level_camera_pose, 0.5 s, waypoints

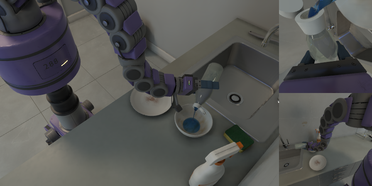R 257 637 519, 99 16 2, -16 90 40, 66. Camera 1556, -3 78 62, 100 4 0
R564659380599516502484590540066

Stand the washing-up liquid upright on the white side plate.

R563663381599516501484598514060
